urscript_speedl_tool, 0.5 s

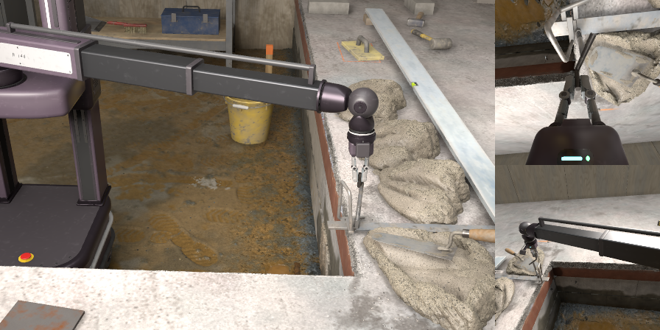R 296 752 1326, 5 100 -8, 100 -6 -5, 8. Camera 937, 1 48 88, 100 -2 0

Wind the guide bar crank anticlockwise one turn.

speedl(in_tool([0.005, 0.058, -0.003, -0.21, -0.13, -1.80]), a=5)
rq_move(255)
